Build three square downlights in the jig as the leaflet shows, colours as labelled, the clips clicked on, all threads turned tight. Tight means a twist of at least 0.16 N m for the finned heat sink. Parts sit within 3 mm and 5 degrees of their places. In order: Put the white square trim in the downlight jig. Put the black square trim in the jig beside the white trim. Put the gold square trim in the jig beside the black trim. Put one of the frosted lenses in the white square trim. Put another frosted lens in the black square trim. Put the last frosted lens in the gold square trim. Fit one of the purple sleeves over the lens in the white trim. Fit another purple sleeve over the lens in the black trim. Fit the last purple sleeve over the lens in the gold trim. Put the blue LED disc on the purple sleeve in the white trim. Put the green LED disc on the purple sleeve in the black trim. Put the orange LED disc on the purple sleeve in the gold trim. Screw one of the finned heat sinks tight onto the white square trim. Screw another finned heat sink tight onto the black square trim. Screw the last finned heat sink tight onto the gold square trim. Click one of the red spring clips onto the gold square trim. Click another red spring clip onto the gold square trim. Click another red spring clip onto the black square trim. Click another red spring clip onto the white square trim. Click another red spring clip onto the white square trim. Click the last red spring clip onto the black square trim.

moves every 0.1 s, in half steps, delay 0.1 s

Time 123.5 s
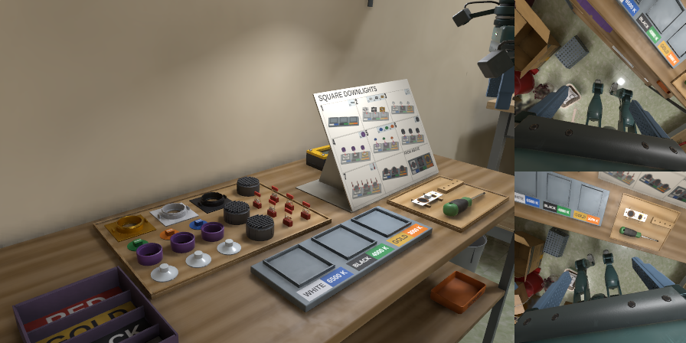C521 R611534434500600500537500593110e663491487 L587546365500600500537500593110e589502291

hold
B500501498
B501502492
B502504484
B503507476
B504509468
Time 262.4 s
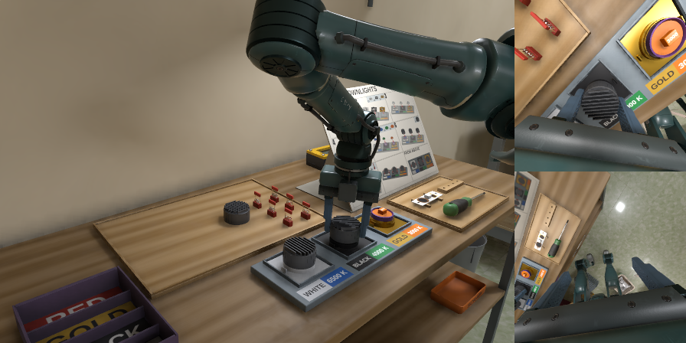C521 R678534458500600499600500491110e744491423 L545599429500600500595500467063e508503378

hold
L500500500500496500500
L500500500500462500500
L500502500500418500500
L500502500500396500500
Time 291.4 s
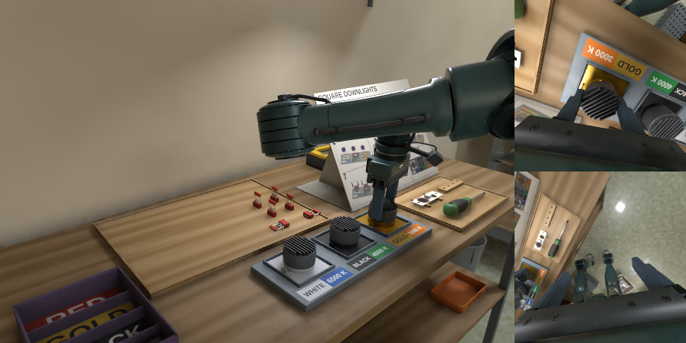C521 R679534458500600500600500491110e744491423 L570599449499600500422499438058e512539403

L500502500500608500500
L500502500500608500500
L500502500500608500500
L500502500498610501500
L500502500500610503500
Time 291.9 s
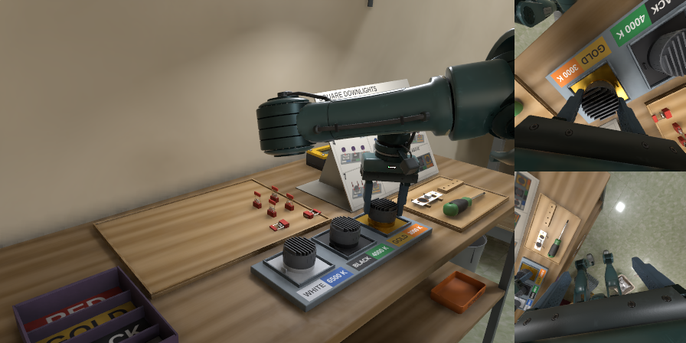C521 R679534458500600500600500491110e744491423 L570599449499600500406499533058e512538404

L500502500500608500500
L500502500500608500500
L500502500501608502500
L500502500500610503500
L500502500500608503500
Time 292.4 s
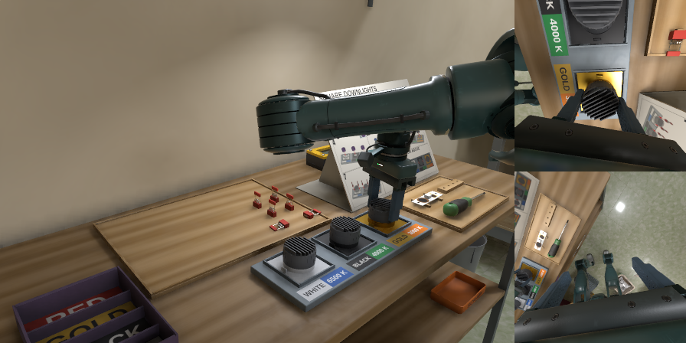C521 R679534458500600500600500491110e744491423 L570599449499600500478500598058e511537404

L500502500500608500500
L500502500500608500500
L500502500500608500500
L500502500500610500500e500490503
L500502500500610500500
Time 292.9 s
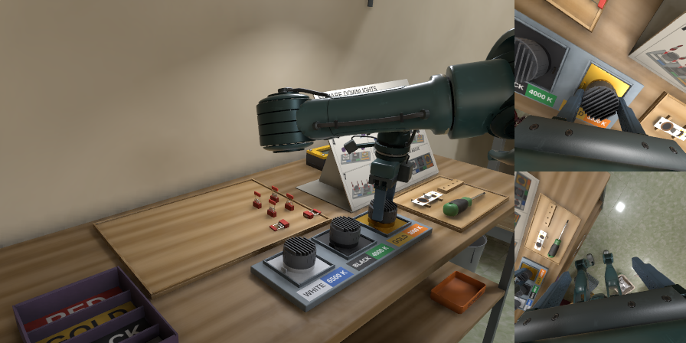C521 R679534458500600500600500491110e744491423 L570599450499600500572501570058e511536404

L499502498498608501500
L499502498500608503500
L499502498501608502500
L499502498498608501500
L500502500498602501500
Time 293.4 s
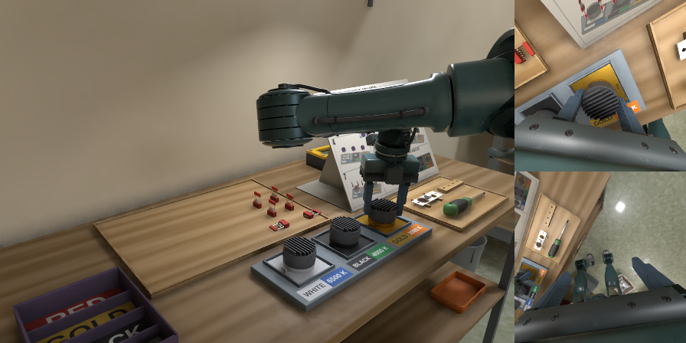C521 R679534458500600499600500491110e744491423 L570599449499600500599501486058e511535404

L500502500501564502500
L500502500501522502500
hold
hold
L500500500500500500500
hold
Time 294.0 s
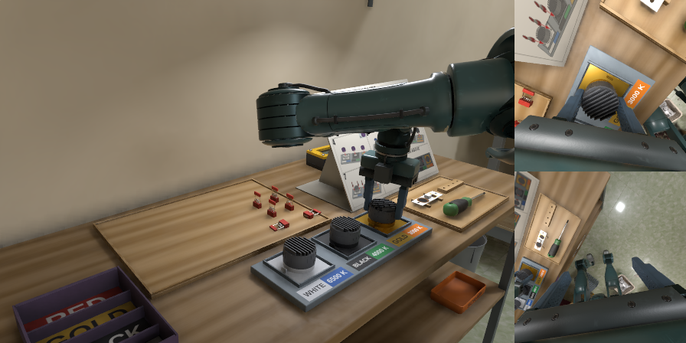C521 R679534458500600499600500491110e744491423 L570599450500600500581500441058e511535404

hold
hold
L500500500500500500510
L500500500500500500508
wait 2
L500500500501482502500
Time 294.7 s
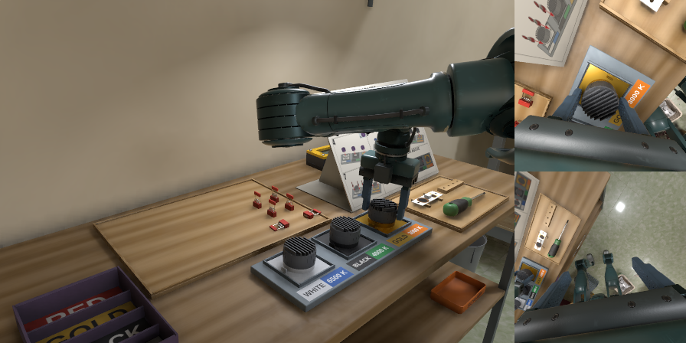C521 R679534458500600500600500491110e744491423 L570599450500600500581500441066e511535404

L500502500500440500500
L500502500500406500500
L499500498500392500500
L500500500500390500500
L500500500500390500500
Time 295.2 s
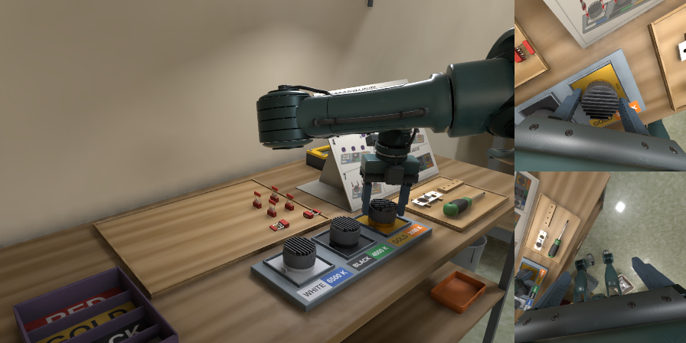C521 R678534458500600500600500491110e744491423 L570599449499600500598501517066e511536404

L500500500500390500500
L500500500502390499500
L500500500502390499500
L500500500502390499500
L500500500500390500500
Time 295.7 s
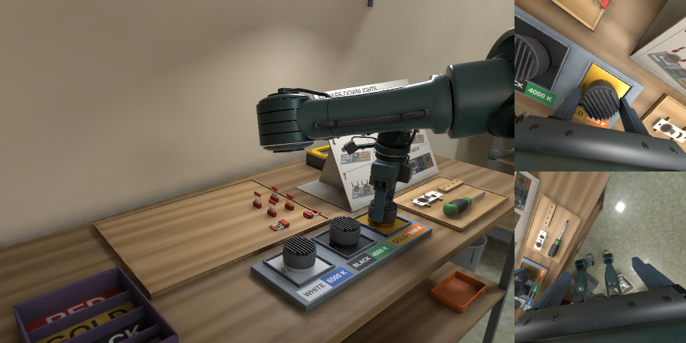C521 R678534458500600499600500491110e744491423 L570599449499600500535500594066e511537404

L500500500500390500500
L500500500502390499500
L500500500502390499500
L500500500500390500500
L500502500500390500500
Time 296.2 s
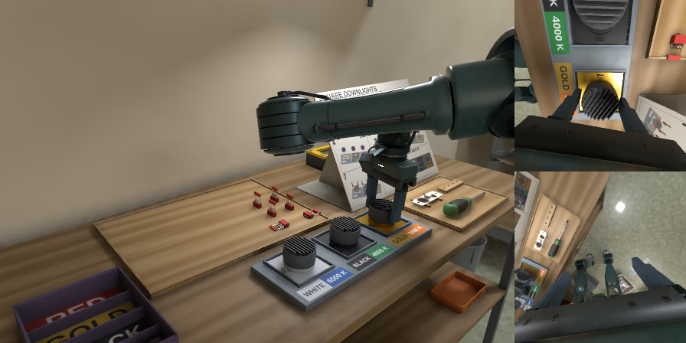C521 R678534458500600500600500491110e744491423 L570599449499600500438499578066e512538403

L500500500500390500500e498496501
L500500500502390499500
L500500500502390499500
L500500500500390500500
L500500500500390500500
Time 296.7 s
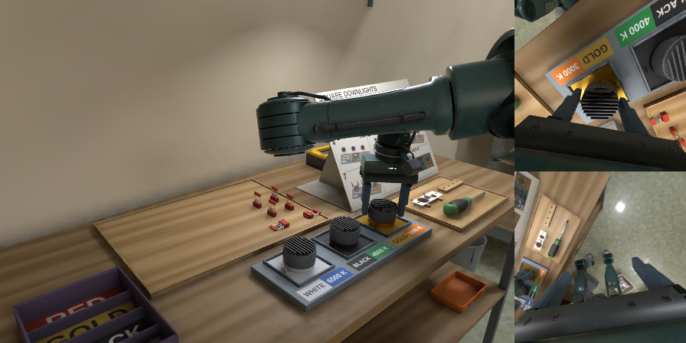C521 R679534458500600499600500491110e744491423 L570600449499600500400499497066e511538403

L500500500500390500500
L500500500500390500500
L500500500502390499500
L500500500502390499500
L500500500500390500500
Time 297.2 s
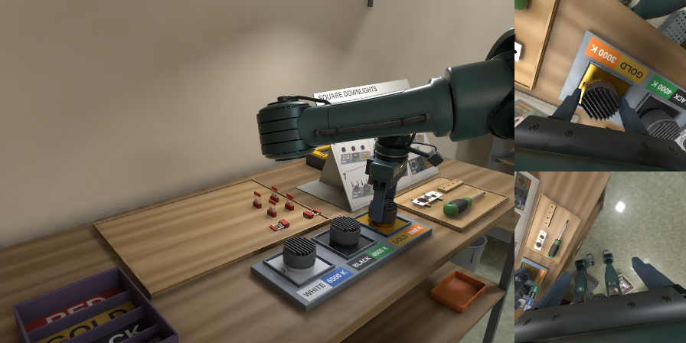C521 R678534458500600500600500491110e744491423 L570600449499600500460500408066e512540403

L500500500500406500500
L500500500500448500500
hold
hold
L500500500500502500487
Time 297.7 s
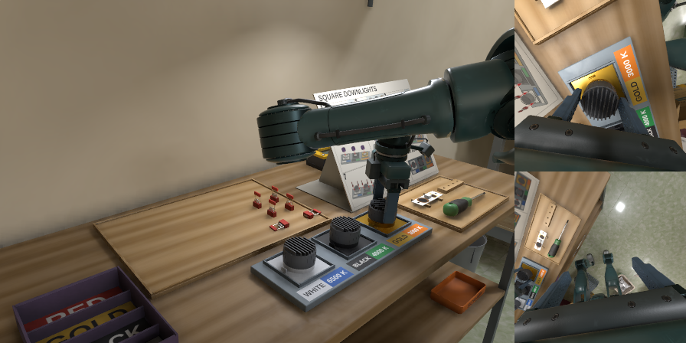C521 R679534458500600499600500491110e744491423 L570599449499600500503500400066e512541403

hold
L500500500500500500500
hold
L500500500500516500500
L500500500500560500493
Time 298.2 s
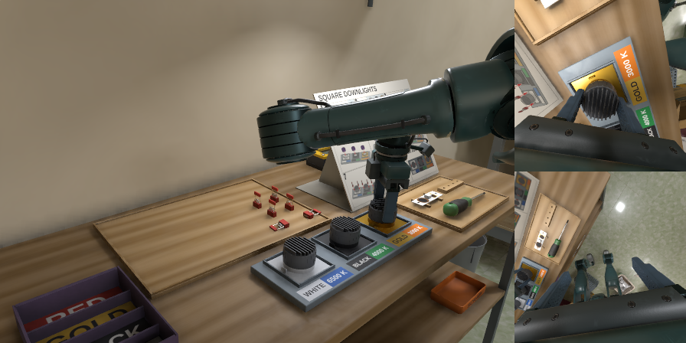C521 R678534458500600499600500491110e744491423 L570599449499600500498500400058e512541403

L500500500500596500504
L500502500500608500500
L500502500498610501500
L500502500498610501500
L500502500500612500500
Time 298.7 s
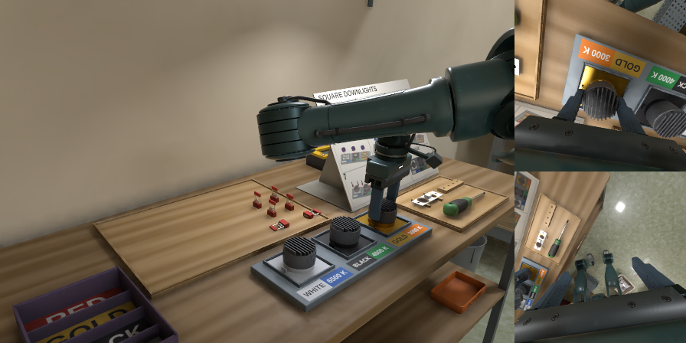C521 R679534458500600500600500491110e744491423 L570599450499600500417499445058e512540403

L499502498500612500500
L499502498500610503500
L499502498500610503500
L499502498500612503500
L499502498498610501500
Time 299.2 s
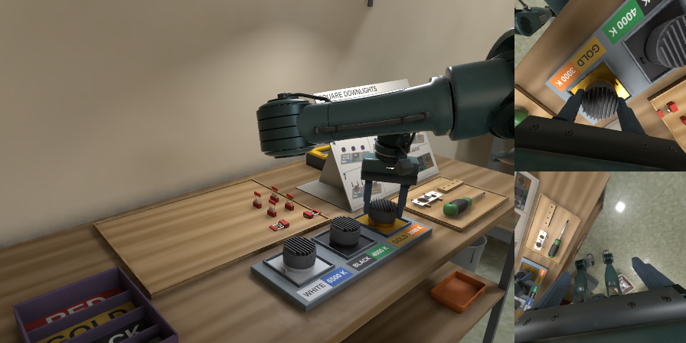C521 R679534458500600499600500491110e744491423 L570600449499600500410499544058e512538403

L499502498498610501500
L500502500500610503500
L500502500501612502500
L500502500500612500500
L500502500500610500500
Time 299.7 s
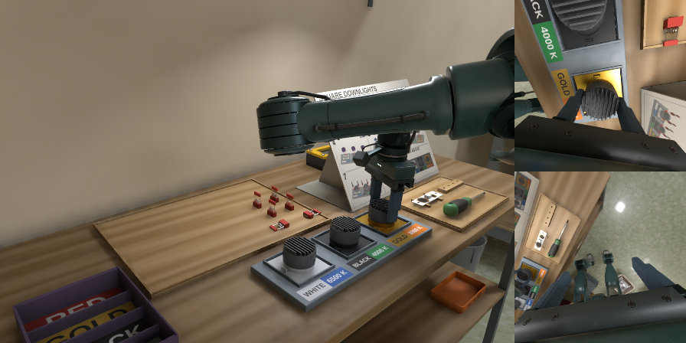C521 R679534458500600499600500491110e744491423 L570600449499600500492500600058e511538404

L500502500501610502500
L500502500501610502500
L500502500500612500500e500492503
L500502500500612500500
L500502500500610500500
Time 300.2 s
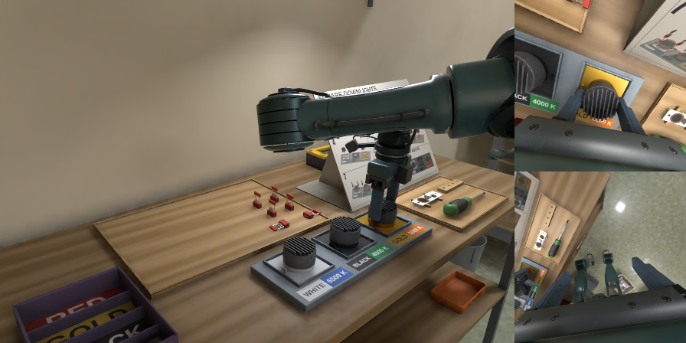C521 R679534458500600500600500491110e744491423 L570600449499600500582501557058e511536404

L500502500500610500500
L500502500500612500500
L500504500500612500500
L500504500500610500500
L500504500498592501500
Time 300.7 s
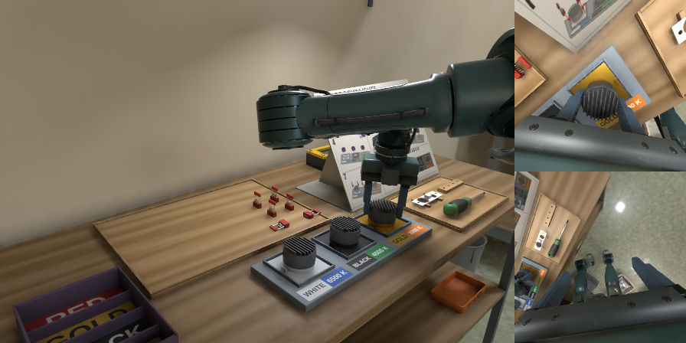C521 R679534458500600500600500491110e744491423 L570600449499600500591501458058e511536404

L500504500498550501500
L500504500500516500500
hold
hold
L500500500500500500500
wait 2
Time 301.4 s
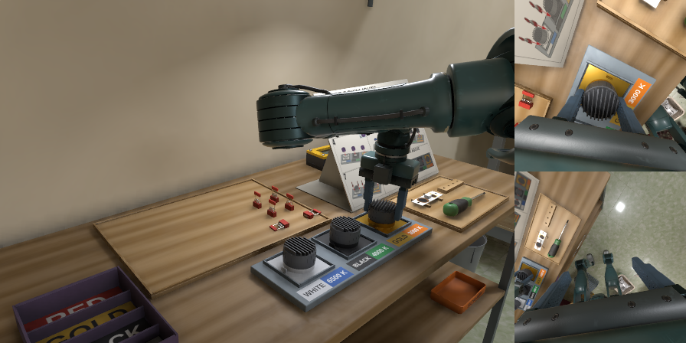C521 R679534458500600499600500491110e744491423 L570600449499600500579500439058e511535404

hold
L500500500500500500510
L500500500500500500508
hold
hold
L500500500500488500500
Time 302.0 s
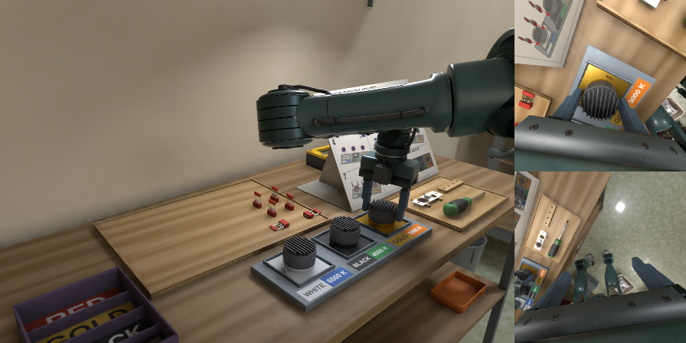C521 R679534458500600500600500491110e744491423 L570600449499600500579500439066e511535404

L500502500500452500500
L500502500500416500500
L500502500500398500500
L500502500500396500500
L500500500501396502500
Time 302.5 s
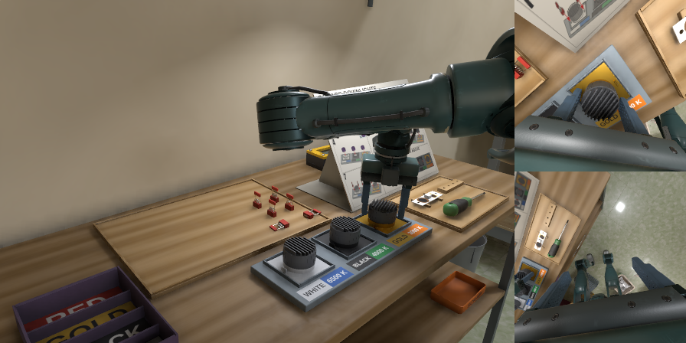C521 R678534458500600500600500491110e744491423 L570600449499600500600501497066e511536404

L500500500500396500500
L500500500502396499500
L501500502502396499500
L500500500500396500500
L500500500500396500500
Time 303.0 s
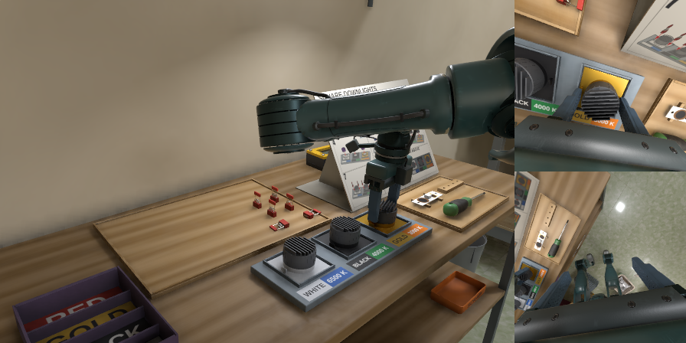C521 R678534458500600499600500491110e744491423 L570600449499600500558501581066e512538404

L500500500502396499500
L500500500502396499500
L500500500500396500500
L500500500500396500500
L500500500500396500500
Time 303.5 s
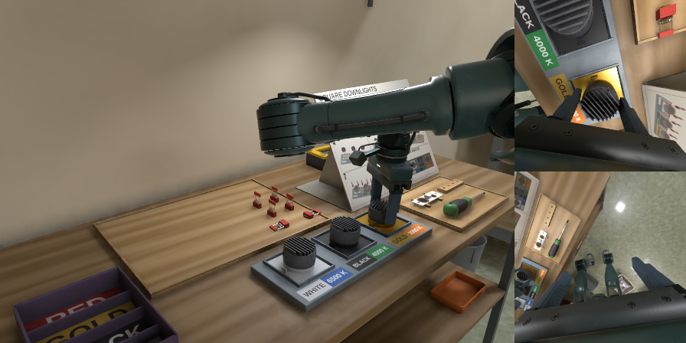C521 R678534458500600499600500491110e744491423 L570600449499600500465500594066e512539403

L500500500502396499500
L500500500502396499500e500496500
L500500500500398500500
L500500500500398500500
L500500500500396500500
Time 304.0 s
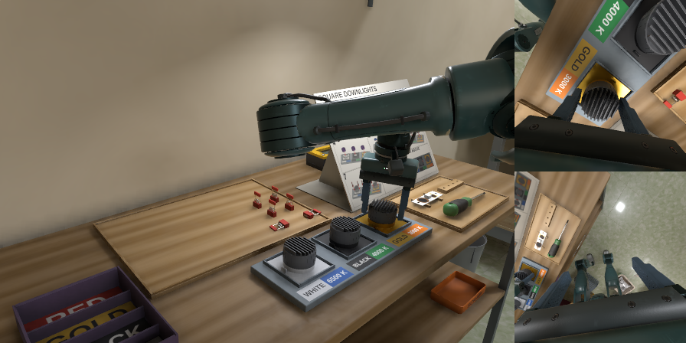C521 R679534458500600500600500491110e744491423 L570600449499600500403499525066e512539403

L500500500500396500500
L500500500500396500500
L500500500502396499500
L500500500502396499500
L500500500500396500500
